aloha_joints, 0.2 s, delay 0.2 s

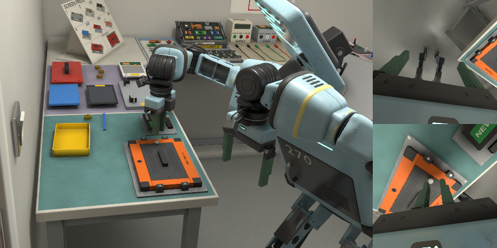R joints -45 92 91 128 99 -101 104, 364 -408 73, 0 0 -100, -89 -45 0, 23. L joints 148 19 -87 100 -64 97 -97, 431 34 192, 0 0 -100, 0 -100 0, 110. Torso joints 336. Base. Camera 1082 621 713, -56 -70 -44, -80 59 8
[2.578, 0.332, -1.516, 1.742, -1.114, 1.690, -1.691, 1.00, -0.788, 1.610, 1.594, 2.234, 1.731, -1.760, 1.822, 0.21, 0.336, 0.000, 0.000, 0.000]

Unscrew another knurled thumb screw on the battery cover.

[2.578, 0.333, -1.515, 1.742, -1.113, 1.689, -1.692, 1.00, -0.785, 1.650, 1.561, 2.225, 1.719, -1.727, 2.091, 0.21, 0.336, 0.000, 0.000, 0.000]
